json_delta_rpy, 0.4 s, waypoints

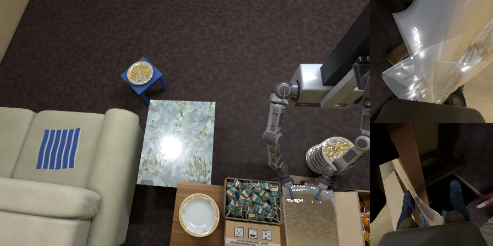R 532 -90 396, 80 36 -49, -44 -20 -87, 72. L 528 62 396, 80 -35 -49, 44 -20 87, 72. Base. Camera 667 -554 1987, -34 -14 -93, -8 99 -12

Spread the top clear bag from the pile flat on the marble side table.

{"right": {"position": {"x": 2.1, "y": -0.6, "z": -1.7}, "rotation": {"roll": -0.2, "pitch": 0.8, "yaw": -0.5}, "grip": 0.99}, "left": {"position": {"x": 2.0, "y": 1.4, "z": -1.9}, "rotation": {"roll": 0.3, "pitch": 0.8, "yaw": -0.3}}, "base": {"forward": 0.1, "left": -0.1, "turn_left": 0.0}}
